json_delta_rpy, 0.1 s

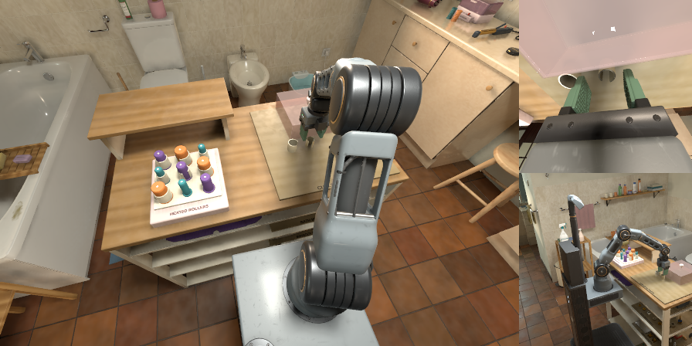R 514 -144 74, -1 1 -100, 3 -100 -1, 53. Base. Camera 11 151 620, 56 -12 -82, -20 -98 0

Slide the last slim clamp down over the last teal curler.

{}
